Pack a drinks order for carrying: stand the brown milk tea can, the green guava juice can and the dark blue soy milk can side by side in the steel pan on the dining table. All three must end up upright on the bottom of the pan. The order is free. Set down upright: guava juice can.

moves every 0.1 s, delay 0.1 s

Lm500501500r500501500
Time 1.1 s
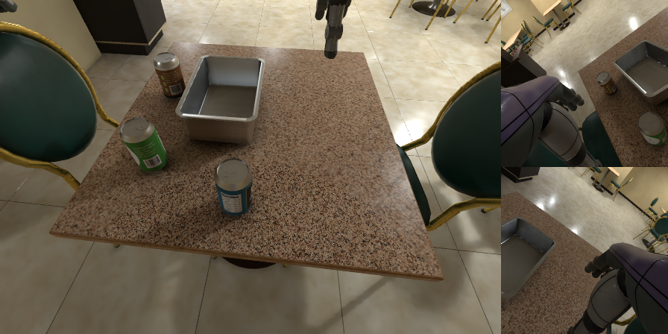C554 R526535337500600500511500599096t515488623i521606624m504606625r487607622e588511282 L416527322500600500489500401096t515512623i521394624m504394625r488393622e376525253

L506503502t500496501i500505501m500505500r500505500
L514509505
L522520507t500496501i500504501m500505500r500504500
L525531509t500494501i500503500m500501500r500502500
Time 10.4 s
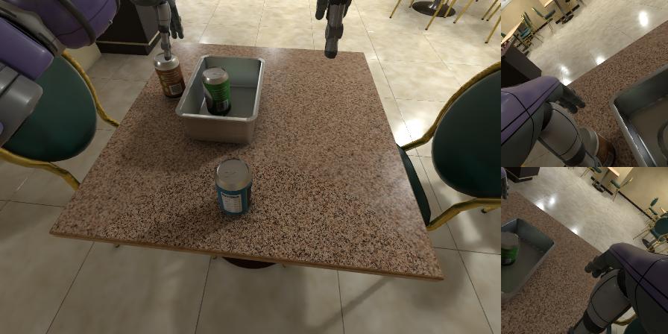C554 R526535337500600500512500599096t515488623i521606624m504606625r487607622e588511282 L448566395500600500496500400092t515506625i521400626m504400626r487399622e424536302

L488502507
hold
hold
hold
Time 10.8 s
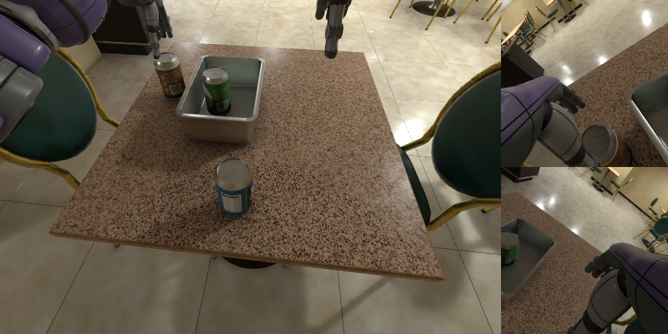C554 R526535337500600500512500599096t515488623i521606624m504606625r487607622e588511282 L444567397501600500497500400092t515506625i521400626m504400626r487399622e425535302

L500510500t500498500i500503500m500502500r500503500
L500519500t500496500i500505500m500504500r500505500
L500527500
L500527500500499500500t500497500i500503500m500504500r500503500
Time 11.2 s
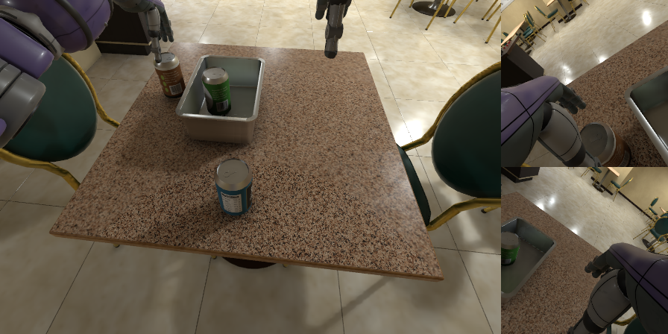C554 R526535337500600500512500599096t515488623i521606624m504606625r487607622e588511282 L444571397500600500497500400087t515504625i521403626m504402626r487402622e425537302

L500524500t500493501i500503501m500501500
L501517500500500500500t500499500i500501500m500501500
L500509500t500495500i500503500m500501499
L500504500t500487500i499507500m500504499
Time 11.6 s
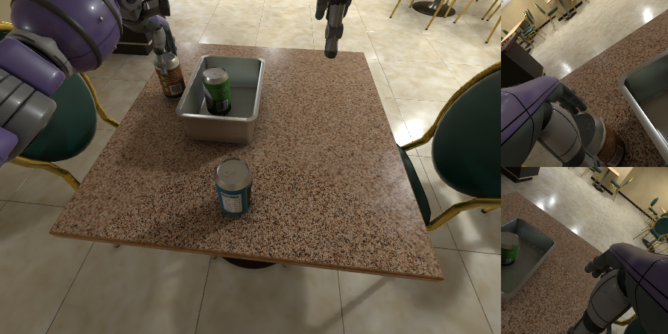C554 R526535337500600500512500599096t515488623i521606624m504606625r487607622e588511282 L444580397500600500498500400078t515499625i521407626m504405626r487405622e425542301

Lt500502500i500499500m500501500
Lt500506499
Lt500503499i500500499m500503500r500503500
Lt500492499i500508499m500510500r500508500
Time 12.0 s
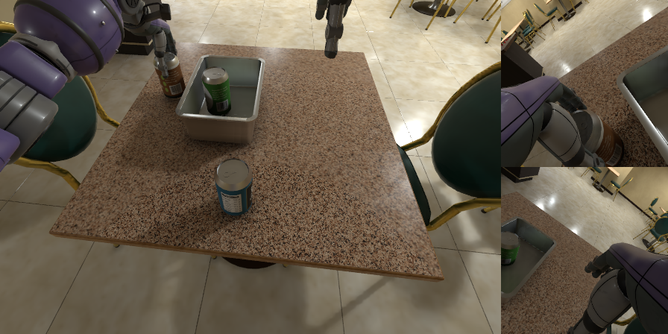C554 R526535337500600500512500599096t515488623i521606624m504606625r487607622e588511282 L444581397500600500497500400077t515499625i521407626m504406625r487405622e425542301

Lt500489500i500510500m500512500r500512500
Lt500489500i500512500m500512500r500512500
Lt500489500i500512500m500508500r500512500
Lt500501500i500501500m500501500r500505500
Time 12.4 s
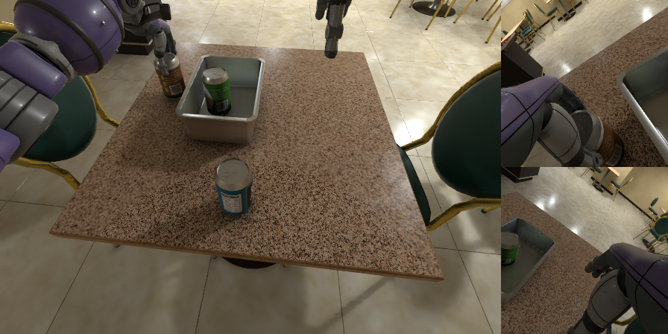C554 R526535337500600500512500599096t515488623i521606624m504606625r487607622e588511282 L444581397500600500497500400057t515490625i521417626m504416626r487417622e425542301

Lt501488499i500504499m500502499r500502500
Lt502474496i499510498m501506498
L500498500t502465493i499517498m501510498
L500488500t502468493r500505499
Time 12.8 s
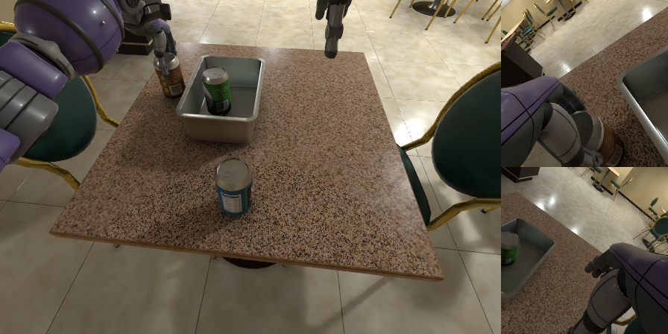C554 R526535337500600500512500599096t515488623i521606624m504606625r487607622e588511282 L444581397500600500497500400055t516488624i521419625m504417625r487421622e425542301

L501475500t501467492i499520497m500514498
L504459500500501500500
L508448499m501514497r501506499
L519445498500502500500e509469507
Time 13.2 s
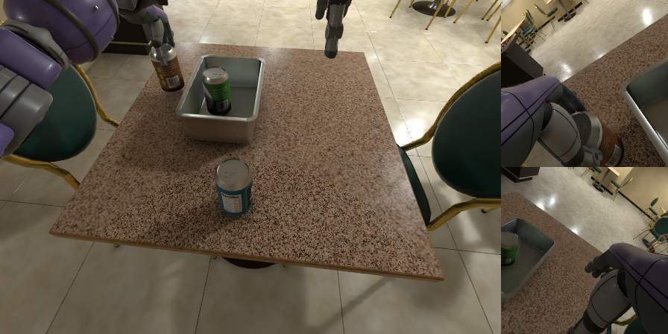C554 R526535337500600500512500599096t515488623i521606624m504606625r487607622e588511282 L445570397500600500497500400052t516486625i521421626m503417626r487422622e426536302

L530451497500503500500
L542458497500503500500
L550469496500503500500
L555479495500503500500
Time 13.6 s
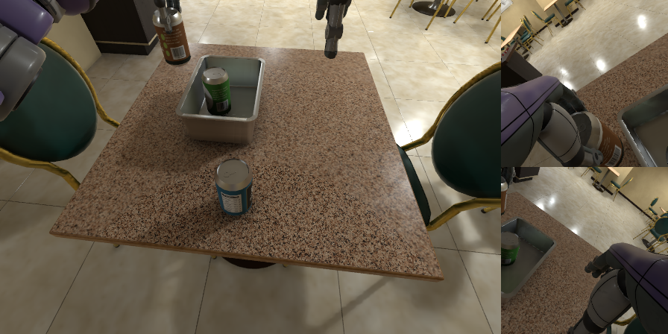C554 R526535337500600500512500599096t515488623i521606624m504606625r487607622e588511282 L456553396500600500494500400052t516487625i521421625m503417625r487422621e431527304

L557486495t499467492i499517497
L554493495500502500500
L550498496
L539501496500502500500
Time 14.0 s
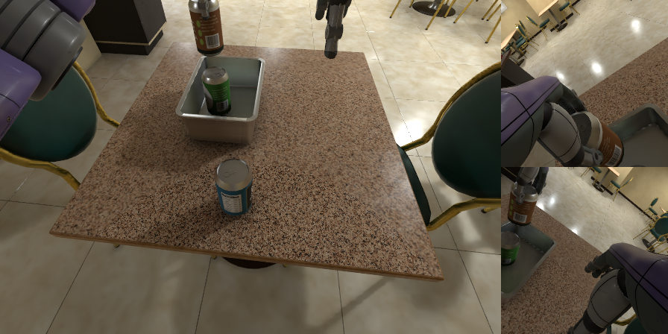C554 R526535337500600500512500599096t515488623i521606624m504606625r487607622e588511282 L481547394500600500490500401052t516487625i521421625m503417625r487422621e448523307

L529502497
L514501499
hold
L500499500
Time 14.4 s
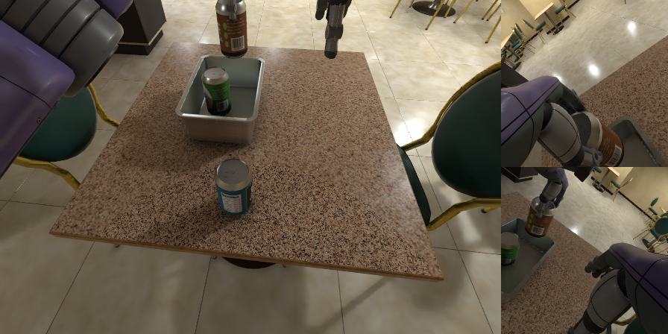C554 R526535337500600500512500599096t515488623i521606624m504606625r487607622e588511282 L491548393500600500488500401052t516487625i521421625m503417625r487422621e453522307

hold
L500501499
L501509499
L503520499t498467492
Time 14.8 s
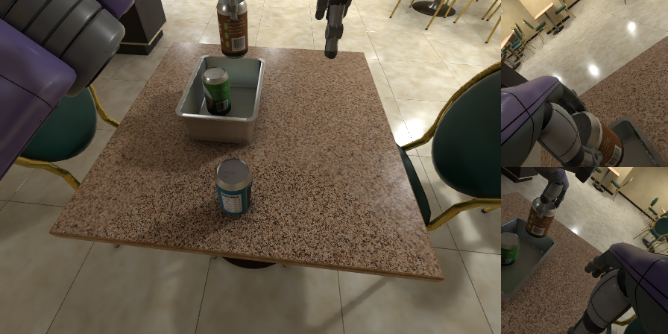C554 R526535337500600500512500599096t515488623i521606624m504606625r487607622e588511282 L491548393500600500488500401052t516487625i521421625m503417625r487422621e453523307

L503533499
L501542499e490525499
L499546499e490526498
L499543500e494523497
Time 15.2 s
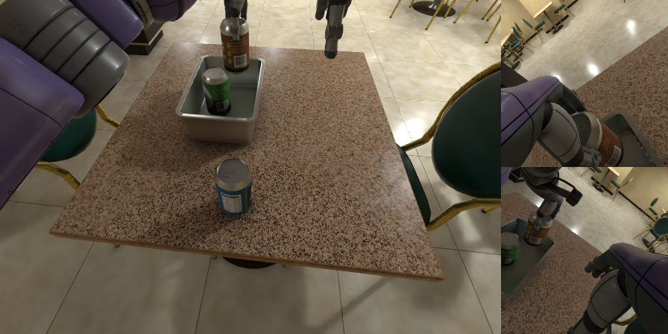C554 R526535337500600500512500599096t515488623i521606624m504606625r487607622e588511282 L491563393500600500488500401052t515487625i521421625m503417625r487422621e449533306

L501536500e497519497
L501529500
L500519500
L500513500
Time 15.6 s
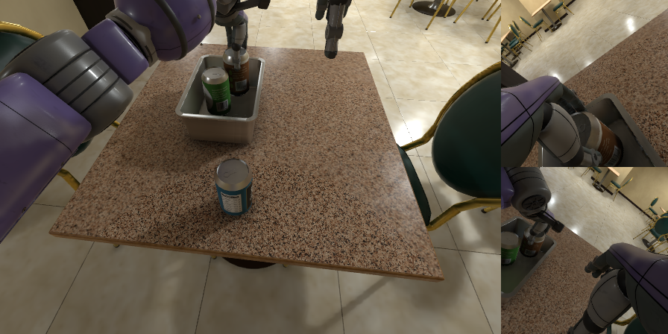C554 R526535337500600500512500599096t515488623i521606624m504606625r487607622e588511282 L492577393500600500488500401052t515487625i521421625m503417625r487422621e449540305

L500506500
hold
hold
L499502499t499475495i499513498m501510498r501504500
Lt499491499i500504499m500504499r500501500
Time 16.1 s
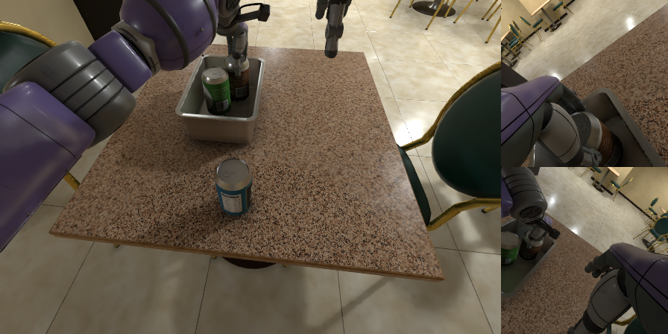C554 R526534337500600500512500599096t515488623i521606624m504606625r487607622e588511282 L492580393500600500488500401052t515487625i521421625m503417625r487422621e449541305

L499502500t500501500i500499500m500499500r500499500
Lt500501500i500499500m500499500r500499500
Lt500501500i500498500m500498500r500498500
Lt500501500i500498500m500498500r500497500
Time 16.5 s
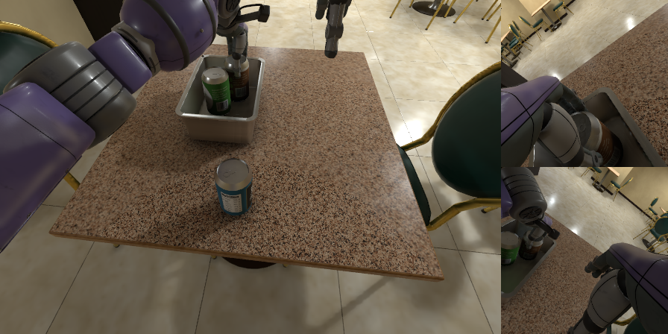C554 R526534337500600500512500599096t515488623i521606624m504606625r487607622e588511282 L492580393500600500488500401057t515489624i522420625m503416625r487420622e449541305

L500501500t500506500i500494500m500494500r500494500
Lt500512499i499490500m500490500r500490500
Lt500509500i499491500r500491500
Lt500504500m501497500
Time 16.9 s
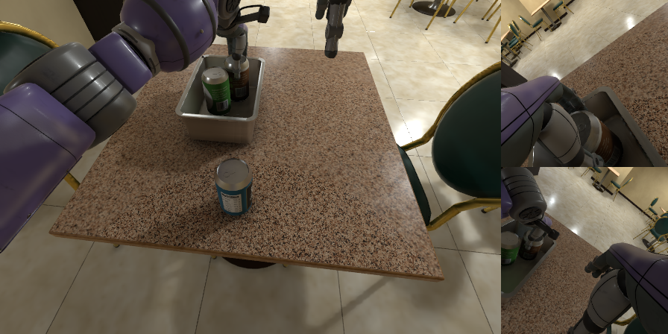C554 R526534337500600500512500599096t515488623i521606624m504606625r487607622e588511282 L492581393500600500488500401068t515495624i522414626m503410625r487414622e449541305

L500497500t500502500i500496500m501499500r500495500
L500486500t500506500i500492500m501494500r501491500
L500473498t500507500i500492500m500494500
L500463489501502500500
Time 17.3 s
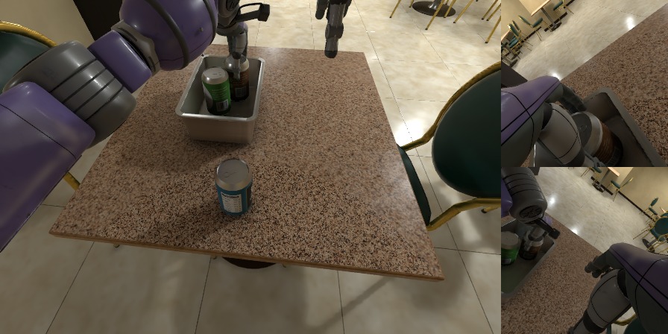C554 R526534337500600500512500599096t515488623i521606624m504606625r487607622e588511282 L492579393500600500489500401082t515502624i521405626m504404625r487405622e449540305

L500464477500505500500r500498500
L500474463500509500500
L501485452499512500500e461510492
L500494445499514500500e459513489
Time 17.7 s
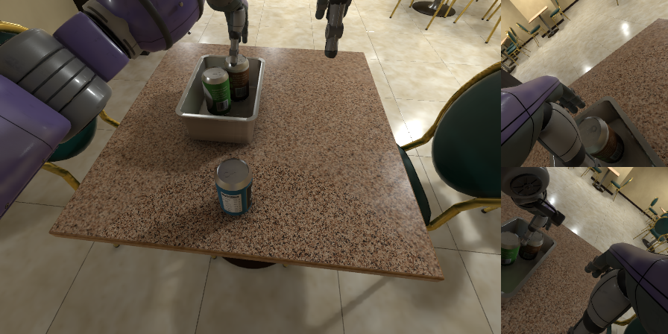C554 R526534337500600500511500599096t515488623i521606624m504606625r487607622e588511282 L492565384500600501482501402092t515507624i521400625m504400625r488399622e440539305

L500497443499516500500e463512488
L501501443499518500500e467513487
L501501444499519500500e470511486
L501503445499519500500e473510486
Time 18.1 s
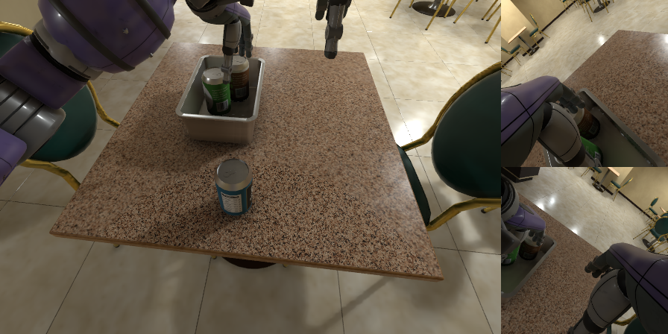C554 R526535337500600500511500599096t515488623i521606624m504606625r487607622e588511282 L492563359500600501458501409092t515507624i521400625m504400625r488399622e421545299

L501503445499519500500e475508486
L501504445498519500500
L501504444498519500500
L501505443499518500500
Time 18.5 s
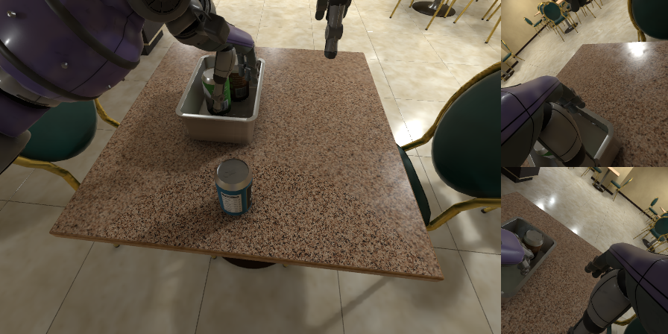C554 R526535337500600500511500599096t515488623i521606624m504606625r487607622e588511282 L492564337500600501436501423092t515507624i521400625m504400625r488399622e412549293

L501505445499517500500
L500506447499515500500
L501505450499512500500
L501504459499509500500
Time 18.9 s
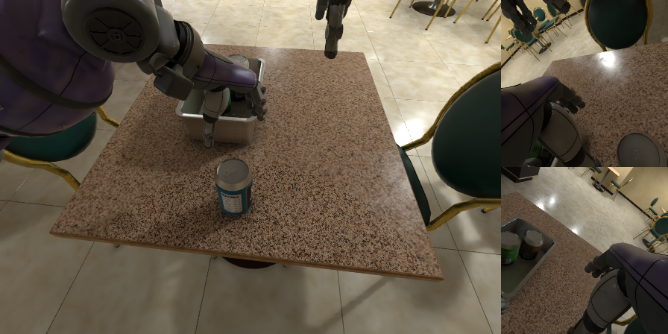C554 R526535337500600500512500599096t515488623i521606624m504606625r487607622e588511282 L492566315500600501421501439092t515507624i521400625m504400625r488399622e406551288

L501504470498506500500
L500503484
hold
hold
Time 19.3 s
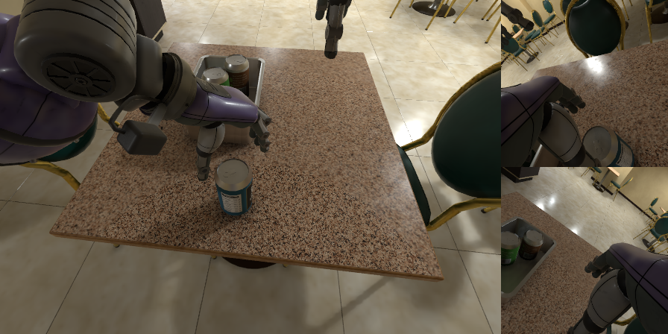C554 R526535337500600500512500599096t515488623i521606624m504606625r487607622e588511282 L492567304500600500417500445092t515507624i521400625m504400625r488399622e404552286

L500501500t500499500
L500509500t500495500i500505500m500505500r500504500
L499518500t500495500
L499526500t500496500i500504500m500505500r500504500
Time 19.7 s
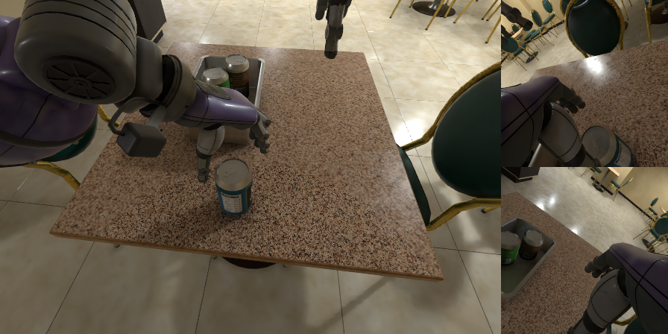C554 R526535337500600500512500599096t515488623i521606624m504606625r487607622e588511282 L492569304500600500417500445089t515505624i521401626m504401625r488400622e404552286

L500527500t500496500m500501500r500503500e494509490
L500523500t500489501i500505501m500503500
L500517500t500500499i500501500m500501500
L500510500t500503500
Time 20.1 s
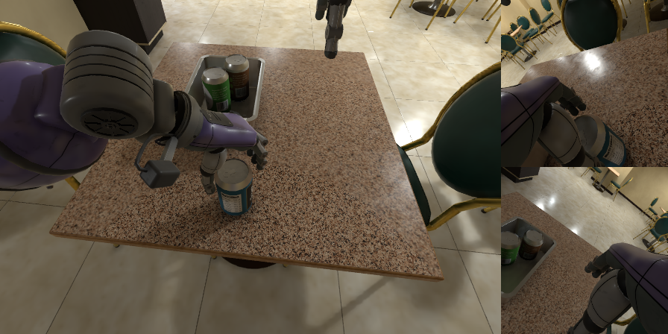C554 R526535337500600500512500599096t515488623i521606624m504606625r487607622e588511282 L492579304500600500417500445077t515498625i521406626m504405625r488405622e402556282

Lm500499500
hold
hold
Lt500498500i500502500m500503500r500502500
Lt500492500i500507500m500509500r500508500
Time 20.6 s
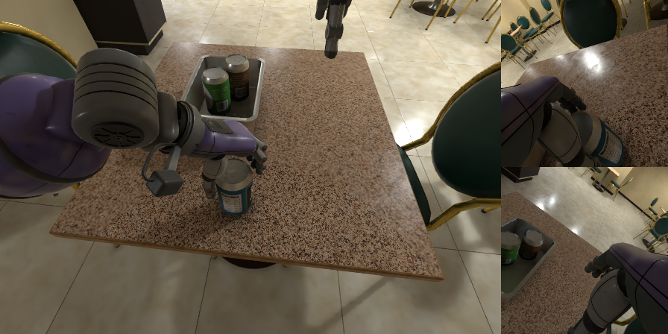C554 R526535337500600500512500599096t515488623i521606624m504606625r487607622e588511282 L492581304500600500417500445080t515501625i521406626m504406625r488405622e401558281

Lt500489500i500511500m500512500r500511500
Lt500490500i500511500m500512500r500512500
Lt500490500i500511500m500512500r500512500
Lt500491500i500511500m500499500r500512500
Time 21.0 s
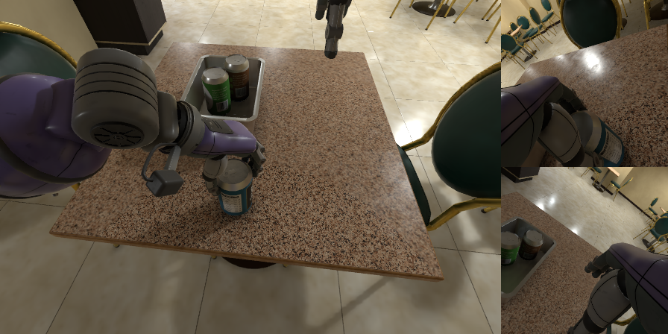C554 R526535337500600500512500599096t515488623i521606624m504606625r487607622e588511282 L492581304500600500417500445057t515491625i521419626m504418626r488420622e401558281

Lt500501500i500500499m500501500r500504500
Lt500488499i500504499m500504499r500502500
Lt501475496i499512498m500509498r500502499
Lt502466493i499518497m500510497r500505499
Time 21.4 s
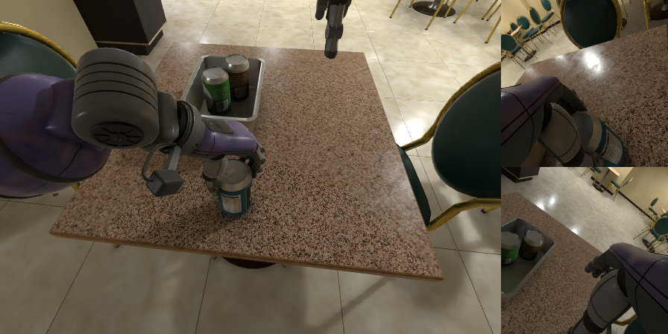C554 R526535337500600500512500599096t515488623i521606624m504606625r487607622e588511282 L492581304500600500417500445056t516490625i521420625m504418626r488423622e401558281

L500498500
L500489502t501466492i499520496m501513497
L499477505
L498465517501499500500t500466492r501505499
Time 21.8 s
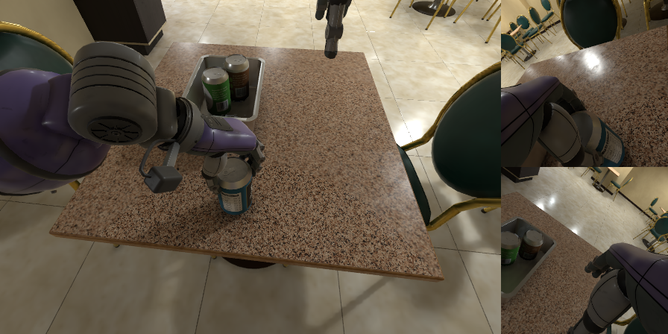C554 R526535337500600500512500599096t515488623i521606624m504606625r487607622e588511282 L492577305500600500417500445053t516488625i521421625m503419625r487424622e402556282

L497459529
L497459540500498500500
L496463545500497500500
L495468548500497500500
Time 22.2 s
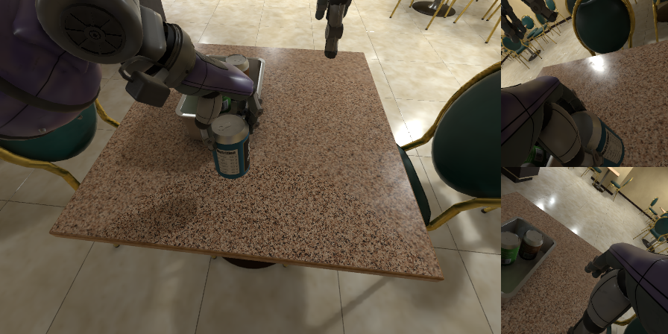C554 R526535337500600500512500599096t515488623i521606624m504606625r487607622e588511282 L491562320500600499418500442053t516488625i521421625m504419625r488424622e406548289

L494470551501497500500
L494475552
L494478554501498500500t499466492
L495483552501497500500
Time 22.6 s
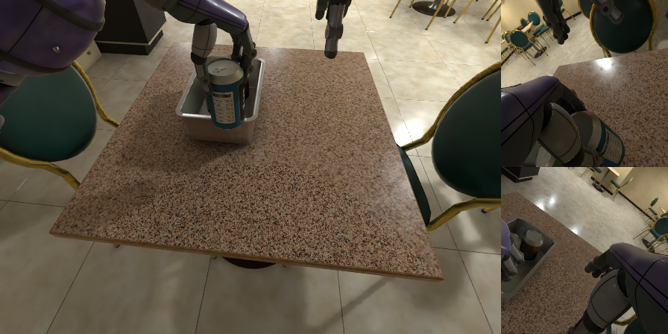C554 R526535337500600500512500599096t515488623i521606624m504606625r487607622e588511282 L488552338500600499420500440053t516488625i521421625m504419625r488424622e411543294

L495488548
L496493539501498500500
L497496528
L498499514
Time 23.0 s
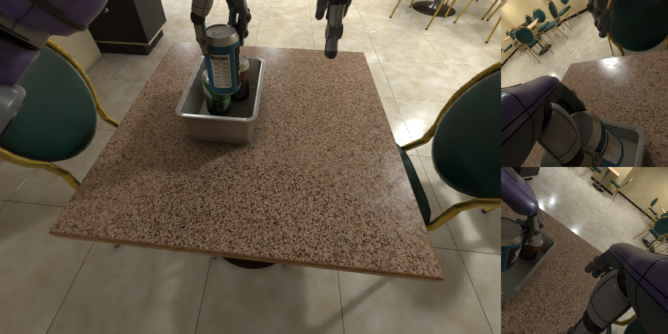C554 R526535337500600500512500599096t515488623i521606624m504606625r487607622e588511282 L487548357500600499422500438053t515489625i521421625m504419625r488423622e421537300

L499499505
hold
hold
L501510499
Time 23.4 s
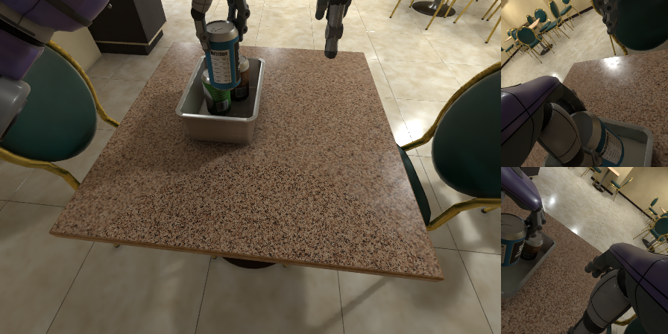C554 R526535337500600500512500599096t515488623i521606624m504606625r487607622e588511282 L486548359500600500422500438053t515489625i521421625m504419625r488423622e421537300

L502522499e495510496
L502536499e493516494
L501541499
L500546499
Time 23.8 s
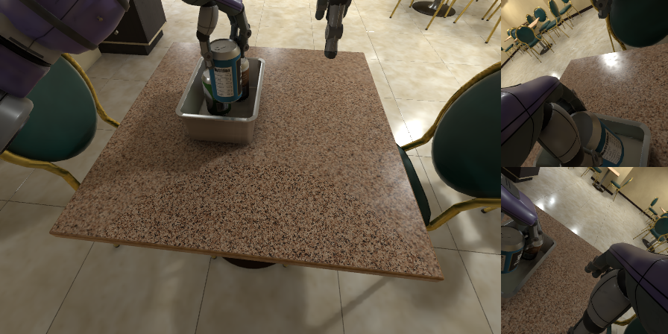C554 R526535337500600500512500599096t515488623i521606624m504606625r487607622e588511282 L487561359500600500422500438053t515489625i521421625m504419625r488423622e419543298

L500541500
L500537500
L500528499
L500519500
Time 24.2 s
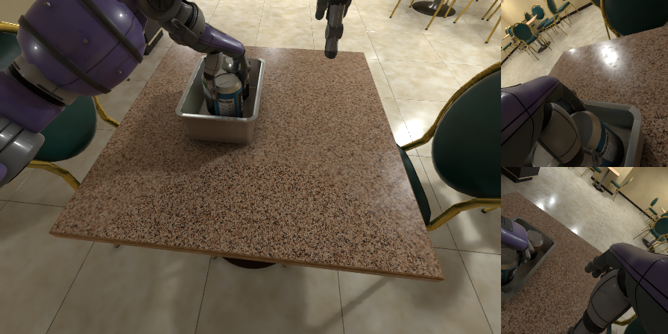C554 R526535337500600500512500599096t515488623i521606624m504606625r487607622e588511282 L487575359500600500422500438053t515489625i521421625m504419625r488423622e418550295

L500513500
L500507500
hold
hold
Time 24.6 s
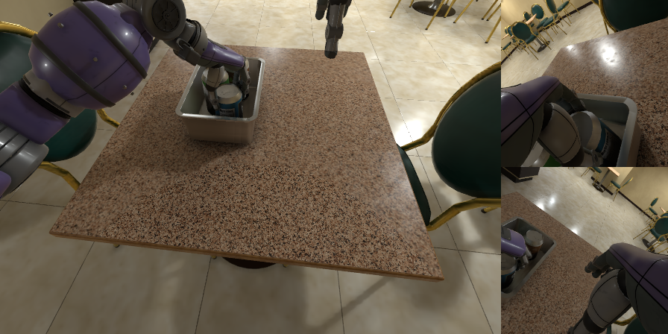C554 R526535337500600500512500599096t515488623i521606624m504606625r487607622e588511282 L487580359500600500422500438053t515489625i521421625m504419625r488423622e417553294

L500501500t499474495i500514498m501510498r500504499
L500502500t499491500i500505500m500503500r500501500
Lt500501500i500499500m500499500r500499500
Lm500499500r500499500
Lt501501500i500498500m500498500r500498500
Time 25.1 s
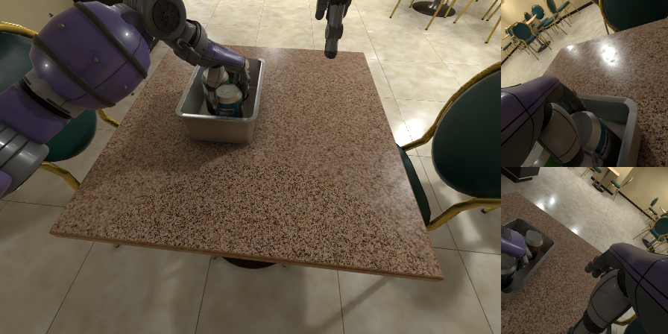C554 R526535337500600500512500599096t515488623i521606624m504606625r487607622e588511282 L487581359500600500422500438057t515491625i521420625m503417625r487422622e417553294

Lt500502500i500498500m500498500r500498500
Lt500506500i500494500m500494500r500493500
Lt500509500i500489500m500490500r500487500
L500500500t500506500i500491500m500493500
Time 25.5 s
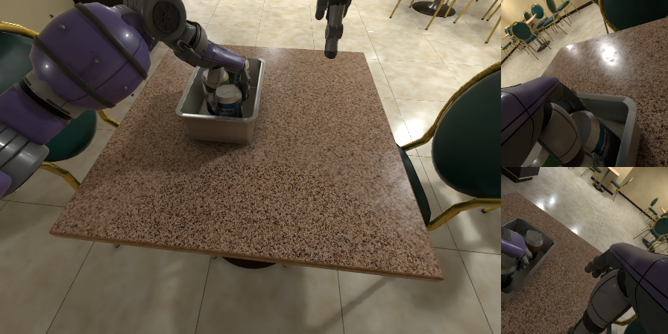C554 R526535337500600500512500599096t515488623i521606624m504606625r487607622e588511282 L487581359500600500422500438069t515496625i521413625m503411626r487415622e417553294

hold
L500499500t500502500i500497500m501498500r500496500
L500489500t500507500i500492500m501493500r500492500
L500474500t500508500i500494501m500491500r500491500
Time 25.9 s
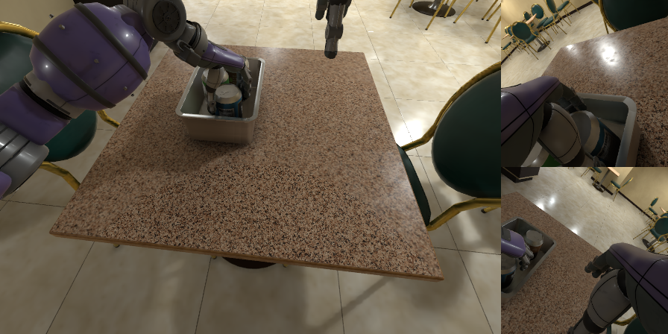C554 R526535337500600500512500599096t515488623i521606624m504606625r487607622e588511282 L487581359500600500422500438078t515500625i521407625m504407626r487407622e417553294

L499459495i500494500
L497451489m500497500
L494451478e488477501
L491456467
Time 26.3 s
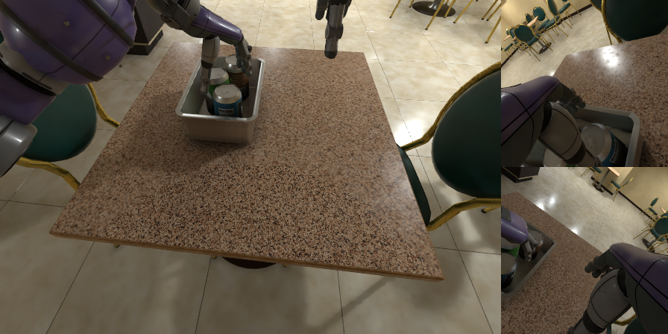C554 R526535337500600500512500599096t515488623i521606624m504606625r487607622e588511282 L486564356500600501422501438093t515507624i521400626m504399626r487399622e417547296

L490469465
L491477470
L494488481
hold
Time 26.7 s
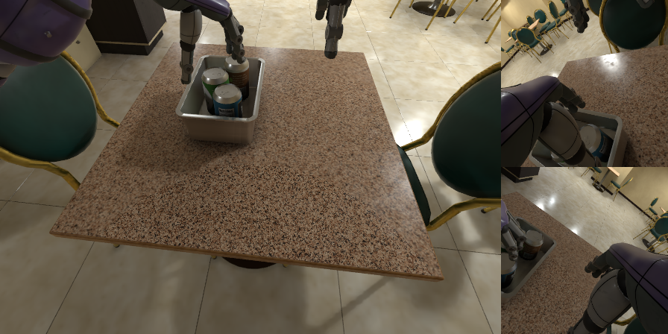C554 R526535337500600500512500599096t515488623i521606624m504606625r487607622e588511282 L482551342500600501422501438093t515507625i521399625m504399626r487399622e409541293

L500500498
hold
hold
hold
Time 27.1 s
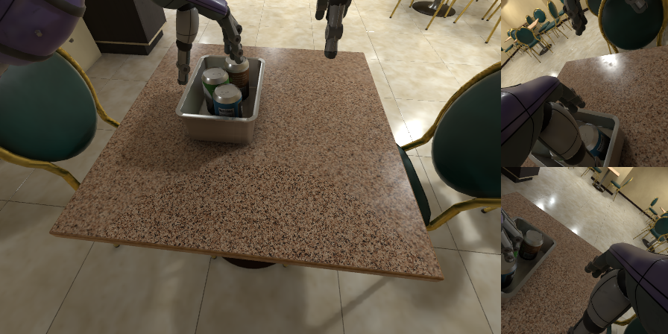C554 R526535337500600500512500599096t515488623i521606624m504606625r487607622e588511282 L482551342500600500422500438093t515507625i521399625m504399626r487399622e409541293

hold
hold
hold
hold
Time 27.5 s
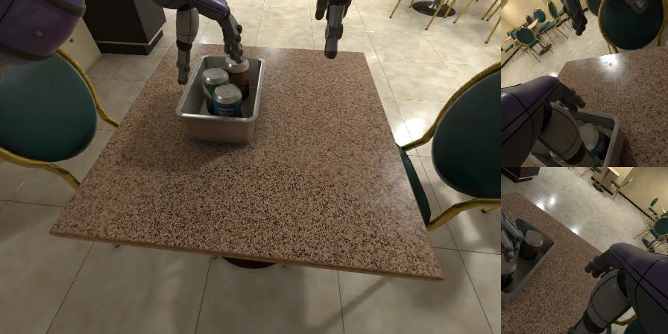C554 R526535337500600500511500599096t515488623i521606624m504606625r487607622e588511282 L482551342500600500422500438093t515507625i521399625m504399626r487399622e409541293

done
